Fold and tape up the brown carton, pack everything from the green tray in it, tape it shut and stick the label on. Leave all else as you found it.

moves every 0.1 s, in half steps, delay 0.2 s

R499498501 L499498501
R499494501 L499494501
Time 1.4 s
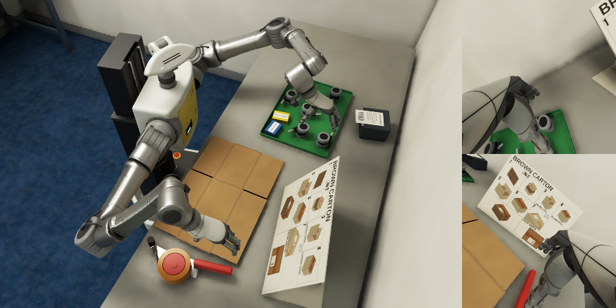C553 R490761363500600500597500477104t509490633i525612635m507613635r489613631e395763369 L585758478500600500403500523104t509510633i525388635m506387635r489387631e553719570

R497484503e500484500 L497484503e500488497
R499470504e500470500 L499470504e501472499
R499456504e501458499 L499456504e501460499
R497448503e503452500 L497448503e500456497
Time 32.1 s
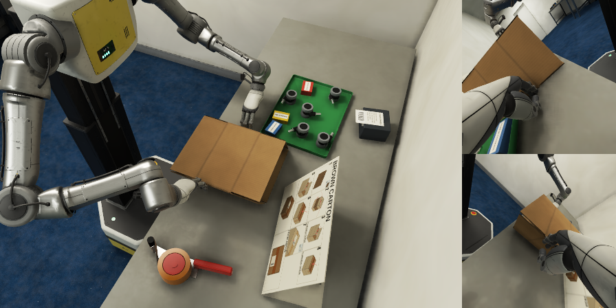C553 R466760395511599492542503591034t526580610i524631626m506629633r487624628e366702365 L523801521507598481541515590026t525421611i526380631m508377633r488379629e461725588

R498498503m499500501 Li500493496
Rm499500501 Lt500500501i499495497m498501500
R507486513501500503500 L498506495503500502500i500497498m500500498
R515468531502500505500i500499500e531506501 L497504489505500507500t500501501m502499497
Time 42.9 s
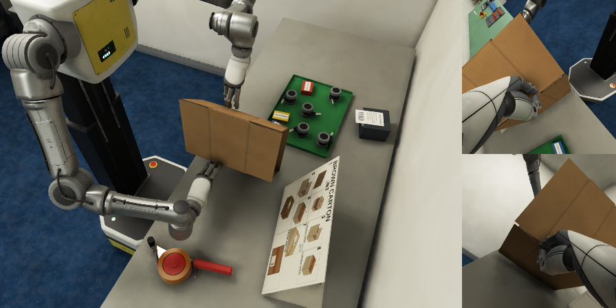C553 R480777428529572564530430565023t525579612i527617633m504617636r486619630e383727392 L507716486516592537538460583027t525421611i526379631m513376633r487379629e511686570

R496520491i500501499m500504499 Lm489501501
R489534478i500501500 L500504500i500496498m493500499
R484544471493500505500t500500499 L501506503i500497499m499498497
R482546467482500508500t500500499m500502500 L501508503m506496496
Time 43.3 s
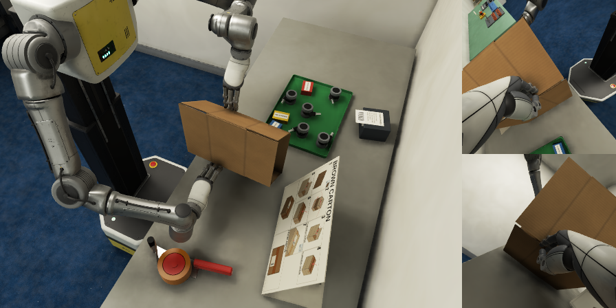C553 R480781426529571564529430565025t525579611i527621631m504620636r486619630e384727393 L507716485517592537538460583026t525421611i526378631m500379636r487379629e511687568

R483548465474500511500 L500508504t500500499i500498499m506499498
R483550468467502514500t500500501 L499504506i500499500m508500500
R486550472463502518500t500499502 L501502507i500501500m503501501
R488546477460500519500 L502498508t500501501
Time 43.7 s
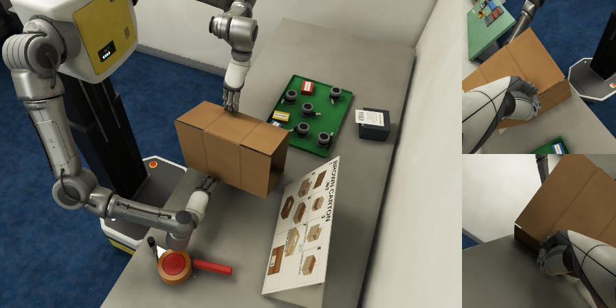C553 R477793419524581553534442574025t526579610i527621632m504620636r486619630e386726392 L507718485516591537538459583028t525420611i526375629m505377633r487379629e511688569

R490528481461500517500 L503486511m498500501
R489508483467500514500 L503476511
R491498491480500507500 L501482507
L498492503
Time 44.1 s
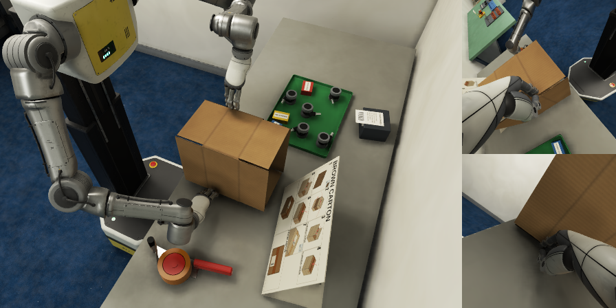C553 R474802413513595530540467586026t525579612i527621632m504621636r486619630e384724388 L508717487517591537538459583026t525421611i525381632m507377634r487379629e511687570

hold
hold
hold
hold
R499496502
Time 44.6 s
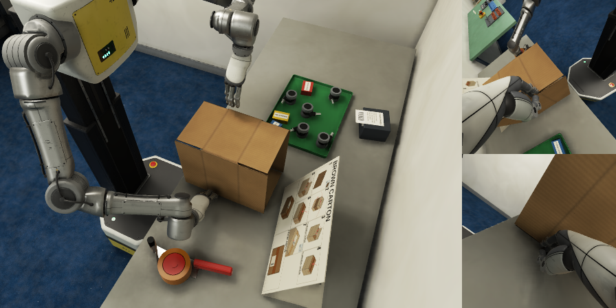C553 R473802411510597521541476588027t525578612i527621632m504621636r486619630e382723387 L508715487517591537538459583026t525421611i525381632m506377634r487379629e511686571

R501496503
R499498502t500501499
hold
Rt500501499
Lt500499499
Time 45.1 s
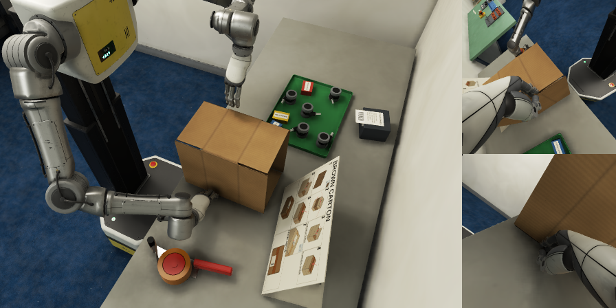C553 R473802411510597522541476588026t525579611i527621632m504621636r486619630e383723387 L508715487517591537538459583026t525421611i525381632m506377634r487379629e511686571

R495480493506502501500t491458521i498488504m502488500r502491501 L507500513494494506500t491541521i499510504m500514501r501512502
R489448475516508504500t487433524i498484504m502484500r502488501e488480473 L520506534486482517500t487566523i499514503m500517501r501515502
R486424472525514509500i499484502m502484499r502487501 L528514541478474527500i500514502m500517500r501515502
R492412482531518510500t495469503i500489500m501490499r501489500 L528524532475472532500i500510500m500511500r500511501
R498412492534520512500t498487500i500490500m500491500r500489500 L523530517475472532500t498513500i500509500m500510500r500511500
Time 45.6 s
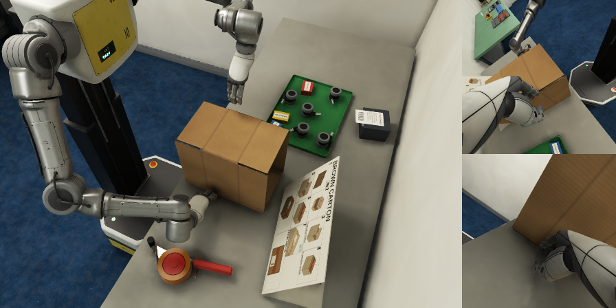C553 R472797409509596527543472586050t518544631i525610635m506610636r488610631e381721384 L510716490509594533535466587050t518456631i525391636m506390635r488389631e509686577

R500416496536520513500t499493499i500490500m500491500r500489500 L518532505476470530500t500502500i500510500m500510500r500511500
R500422500539518512500t500497500i500494500m500490500r500494500 L514532499476470530500t499505500i500510500m500510500r500510500
R501424503539520512500t500501500i500495500m500495500r500495500 L514532496476470530500t500501500i500503500m500505500r500505500
R502426505537520511500t501503500i500496500m500495500r500496500 L511532497475472529500t500499500i500503500m500504500r500503500
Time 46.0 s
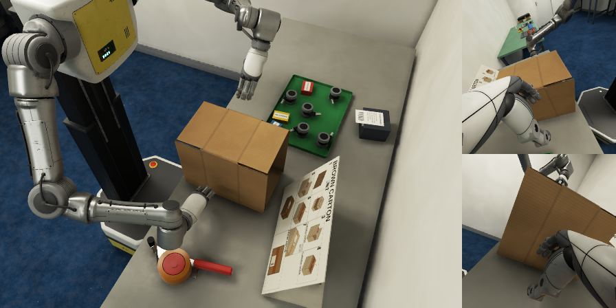C553 R471778407506588547558458570069t512510634i525594635m507597635r489596631e376718379 L514722494480597514520490597068t512488634i525405636m506404635r489404631e500693588

R502428505537520511500t500499500i500499500m500499500 L506532497475472529500t500498500e452550508
R501430507537520511500t500509500i500495500m500496500 L506532497476470530500t500502500i500499500m501500500
R501432507536520513500t500501500i500499500m500499500e478498499 L507532495476470530500t500493500i500504500m500503500
R500434509536520513500t500505500i500497500m500498500e475498500 L507532495475470529500t500500499i500501500m500501500
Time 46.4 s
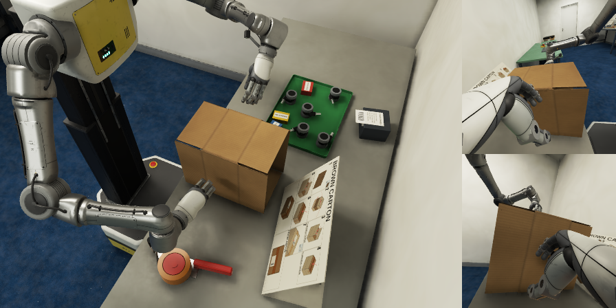C553 R472761409508572569571448547062t512511634i525589635m507590635r489590631e371717379 L516729492457590489498511599062t512488634i525410636m506411635r489410631e490702592

R499432506537520511500t500498500i500502500m500501500 L507532495474470531500t500498500i500502500m500501500
R494432506539520512500 L505532496475472532500t500501500i500499500m500499500
R493432505537520511500 L503534495476472530500
R492448498537520511500 L503534495476470530500
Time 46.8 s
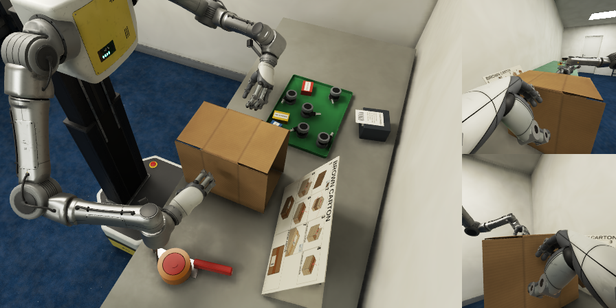C553 R473746411513553584581446522057t513515634i525587635m507588635r489590631e364717379 L518735489443573462471526592059t512487634i525412636m507412635r489410631e479712593

R492476489537520511500 L506536494476470530500
R503512486537520511500 L504536493475472529500
R522548489537520511500 L503538490474470531500
R537570495537522511500e535544552 L504540489475470532500
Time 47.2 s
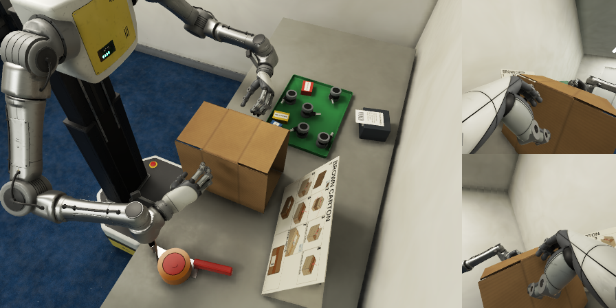C553 R472735410522531592587451495060t512513634i525589635m507589635r489590631e356718382 L519742487440549437446532578059t512487634i525411636m507412635r489411631e467722589

R545574505534520512500 L502540488476472530500
R549570518533518511500 L495540476478474527500
R552562534531518510500 L486538460482476524500
R542542532522514510500 L485526462488484518500
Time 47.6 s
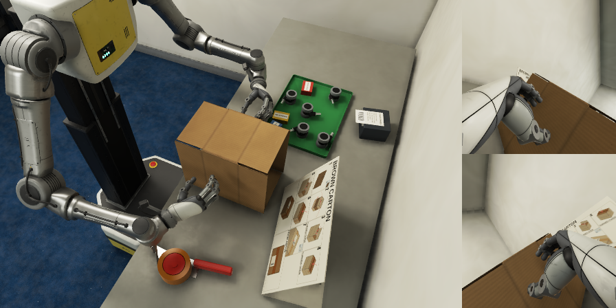C553 R480747409535507593588464470060t512513634i525589635m507589635r489590631e362727393 L521750484447522418423529557059t512487634i525411636m507412635r489411631e455731581

R518516517 L492510482493492508500
L496500495
R497498501
hold
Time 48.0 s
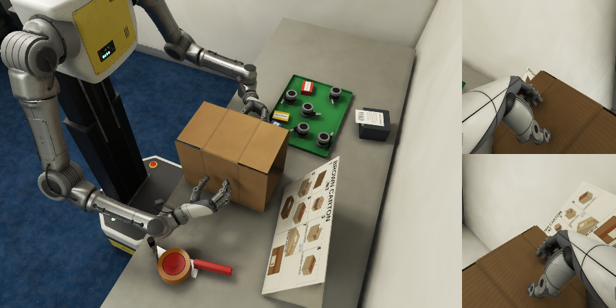C553 R489756414543494590587476457060t512513634i525589635m507589635r489590631e370733403 L519755477456506410413524544059t512487634i525411636m507412635r489411631e447736573

hold
R502498508500502500500 L497500494
R505496516 L494500485500502500500
R507496520 L492498482
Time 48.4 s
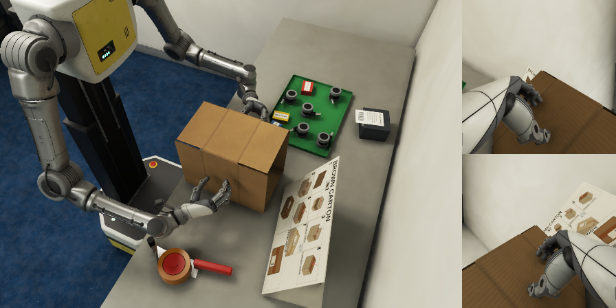C553 R489756414543495590587476457060t512513634i525589635m507589635r489590631e369733403 L519755476456506410413524544059t512487634i525411636m507412635r489411631e446736573

R507498520 L489498483
R507496520 L489500483
R507496520 L488500484
R506498517 L489500487
